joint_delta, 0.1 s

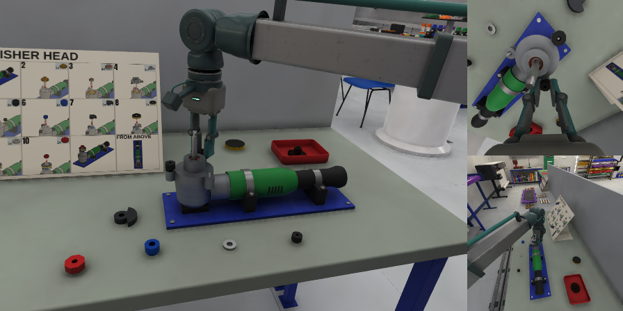R joints 41 91 228 228 0 -91 -88, 739 -603 121, 0 0 -100, 73 -69 0, 18. Torso joints 687. Base. Camera 846 -5 403, -25 -86 -44, -97 25 7

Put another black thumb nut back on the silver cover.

R500499500500500501811496 B500500500
